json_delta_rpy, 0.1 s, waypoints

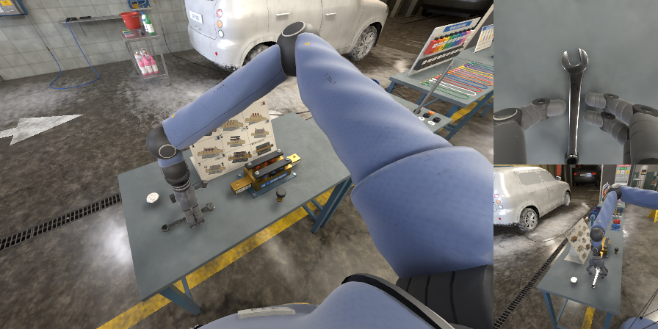R 553 84 5, -8 -2 -100, -97 -25 8, 28, tips 0 -27 159, 15 24 160, -15 24 160. Base. Head -15 46. Camera 135 -23 695, 67 -18 -72, -26 -97 0

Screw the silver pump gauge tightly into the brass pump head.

{"arm": {"position": {"x": -0.3, "y": -0.5, "z": 0.1}, "rotation": {"roll": 0.2, "pitch": -0.2, "yaw": -0.5}, "grip": 0.20, "thumb": {"thumb_x": 0.0, "thumb_y": -0.6, "thumb_z": 0.1}, "index": {"index_x": 0.0, "index_y": 1.4, "index_z": -0.3}, "middle": {"middle_x": 0.0, "middle_y": 1.4, "middle_z": -0.3}}, "head": {"pan": -0.3, "tilt": -0.7}}
